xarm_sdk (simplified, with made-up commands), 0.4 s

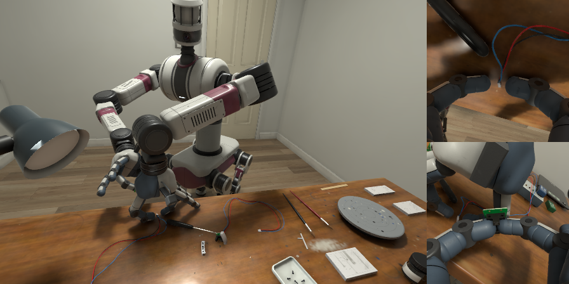R 770 258 69, 48 86 -16, 76 -31 57, 1, tips 0 -11 129, 23 78 145, 0 7 130, -23 78 145. L 757 313 1, 0 -1 -100, 90 -44 0, 14, tips 0 17 129, 23 -103 129, 0 -15 131, -23 -101 131. Camera 1025 623 403, -78 -46 -42, -53 85 6
right.set_servo_cartesian([770.2, 257.7, 68.8, 105.8, -53.5, 138.1])
right.set_gripper_position(4)
right.move_thumb(0.0, -11.2, 128.5)
right.move_index(23.0, 77.6, 144.9)
right.move_middle(0.0, 7.0, 130.4)
right.move_ring(-23.0, 77.6, 144.9)
left.set_servo_cartesian([757.1, 313.2, 1.3, 179.9, 0.3, 64.2])
left.set_gripper_position(93)
left.move_thumb(0.0, 16.6, 129.0)
left.move_index(23.0, -102.6, 129.1)
left.move_middle(0.0, -14.8, 130.7)
left.move_ring(-23.0, -101.2, 130.5)

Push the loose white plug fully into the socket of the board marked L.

right.set_servo_cartesian([770.2, 257.7, 68.7, 105.8, -53.5, 138.1])
right.set_gripper_position(0)
right.move_thumb(0.0, -5.0, 125.3)
right.move_index(23.0, 78.2, 145.1)
right.move_middle(0.0, -4.4, 122.8)
right.move_ring(-23.0, 78.2, 145.1)
left.set_servo_cartesian([759.4, 318.4, 1.0, 179.9, 0.1, 56.6])
left.set_gripper_position(91)
left.move_thumb(0.0, 16.6, 129.1)
left.move_index(23.0, -102.9, 128.8)
left.move_middle(0.0, -14.3, 131.0)
left.move_ring(-23.0, -103.2, 128.5)
